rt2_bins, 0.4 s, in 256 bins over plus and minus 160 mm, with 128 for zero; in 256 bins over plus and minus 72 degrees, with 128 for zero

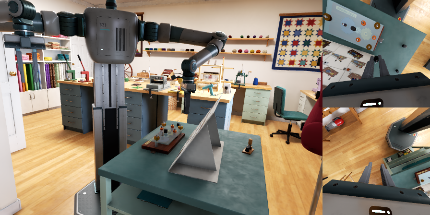R 403 -378 337, 0 0 -100, -20 98 0, 33. L 361 372 148, 0 1 -100, -97 25 0, 17. Base. Camera 1350 -190 442, -90 37 -24, 37 93 4

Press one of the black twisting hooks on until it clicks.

0 128 128 128 128 128 128 190 118 84 103 128 128 127 255 128 128 128
